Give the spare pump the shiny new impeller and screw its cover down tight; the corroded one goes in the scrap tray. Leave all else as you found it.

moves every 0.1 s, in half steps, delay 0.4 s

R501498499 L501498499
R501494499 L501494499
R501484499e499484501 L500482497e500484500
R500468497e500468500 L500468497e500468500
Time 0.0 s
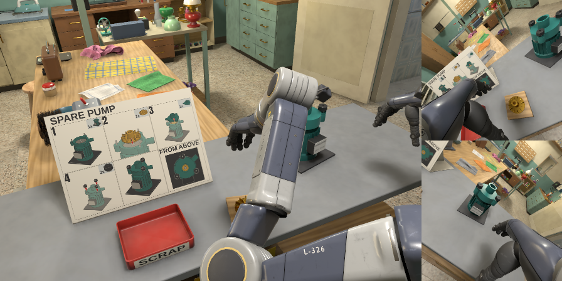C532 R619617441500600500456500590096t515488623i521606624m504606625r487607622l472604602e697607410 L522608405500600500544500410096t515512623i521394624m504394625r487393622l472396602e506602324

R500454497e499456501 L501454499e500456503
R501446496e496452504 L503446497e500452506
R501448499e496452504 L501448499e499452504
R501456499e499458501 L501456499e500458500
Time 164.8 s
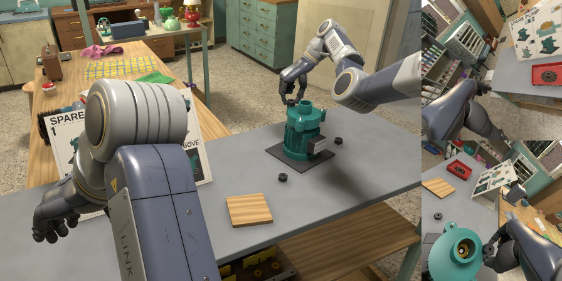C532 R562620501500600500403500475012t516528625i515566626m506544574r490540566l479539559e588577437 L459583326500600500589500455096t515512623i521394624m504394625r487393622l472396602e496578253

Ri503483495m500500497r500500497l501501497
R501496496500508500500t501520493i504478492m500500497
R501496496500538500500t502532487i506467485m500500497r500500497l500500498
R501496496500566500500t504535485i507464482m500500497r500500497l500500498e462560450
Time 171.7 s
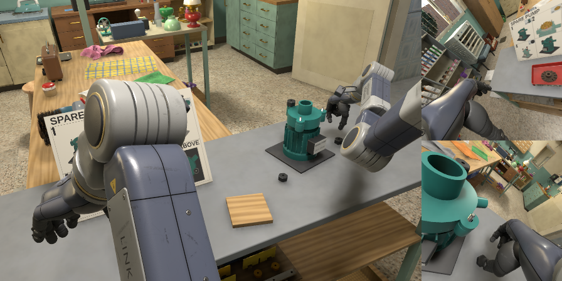C532 R605648501499600500459500591023t515520624i515574626m506544574r490541566l479539559e589607410 L459583326500600500589500455096t515512623i521394624m504394625r487393622l472396602e496578253

R500498497
hold
R501506499500498500500
R501520499500494500500
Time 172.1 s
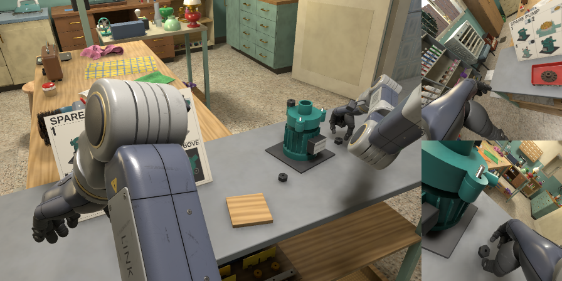C532 R608654501500600500451500587023t515520624i515574626m506544574r490541566l479539559e591607411 L459583326500600500589500455096t515512623i521394624m504394625r487393622l472396602e496578253

R501526499500492500500t500509500i500491500
R501524499t500512500i500487500
R501516499t500512500
Rt501505499i501494499r500500499
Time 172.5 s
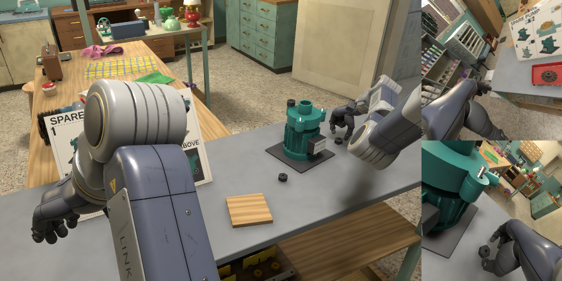C532 R608655501500600500451500587023t515520624i515574626m506544574r490541566l479539559e591607411 L459583326500600500589500455096t515512623i521394624m504394625r487393622l472396602e496578253

Rt502510496i502490496m500500497r500500497l500500498
Rt502516495i503483494l501500497
Rt501517495r500500497
Rt501517495m500500497r500500497l501501497
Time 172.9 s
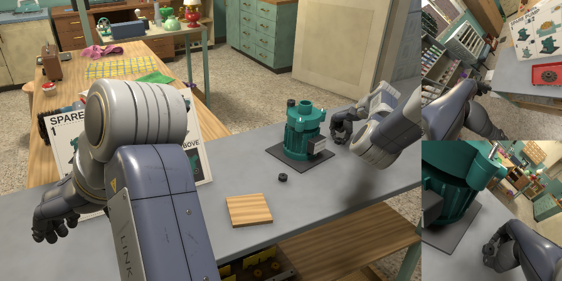C532 R608660501500600500448500585011t514528625i515565626m506544574r490541566l479539559e592607411 L459583326500600500589500455096t515512623i521394624m504394625r487393622l472396602e496578253

R501498499m500500497
R500482497500498500500r500500497l500500498
R496462496500496500500m500500497r500500497l500500498
R487440493500490500500
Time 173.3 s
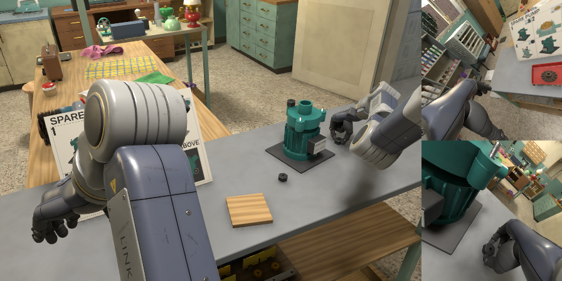C532 R608660501500600500448500585010t515528624i516564625m506544571r490541563l479539557e592607411 L459583326500600500589500455096t515512623i521394624m504394625r487393622l472396602e496578253

R479426488500486500500m500500497r500501497l500501498
R473414485500482500500
R467406482499478501500m500500497l500501498
R466402481499476501500
